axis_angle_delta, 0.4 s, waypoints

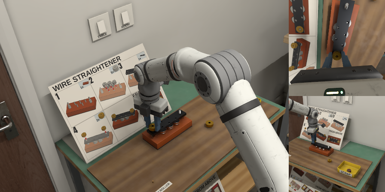R 597 -340 85, 1 -1 -100, -99 11 -1, 28. Camera 147 405 825, 44 -69 -57, -88 -47 -10

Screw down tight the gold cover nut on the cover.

position: 0.1 0.0 0.0; rotation: 0.00 0.00 -1.00 49.8; gripper: 1.9
